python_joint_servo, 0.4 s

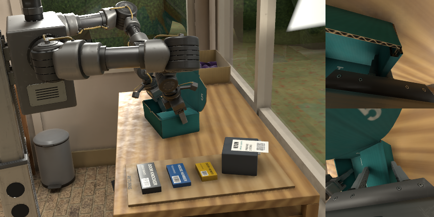R joints 93 28 -111 115 -46 -25 -8, 529 -90 79, 37 36 -86, 1 -92 -38, 63. L joints 95 13 -121 108 -61 -26 2, 527 122 24, 36 0 -93, 0 100 0, 9. Torso joints 793. Base. Camera 5 -1458 697, 29 88 -37, 94 -33 -6
right.servo_j([1.627, 0.496, -1.945, 2.012, -0.795, -0.437, -0.135])
right.gripper.move(0.063)
left.servo_j([1.650, 0.234, -2.108, 1.884, -1.070, -0.447, 0.043])
left.gripper.move(0.009)
torso.move(0.793)
base.move(0.000, 0.000, 0.000)

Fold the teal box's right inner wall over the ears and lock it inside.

right.servo_j([1.697, 0.210, -2.035, 1.898, -1.088, -0.400, 0.079])
right.gripper.move(0.051)
left.servo_j([1.625, 0.230, -2.122, 1.870, -1.051, -0.483, 0.033])
left.gripper.move(0.007)
torso.move(0.797)
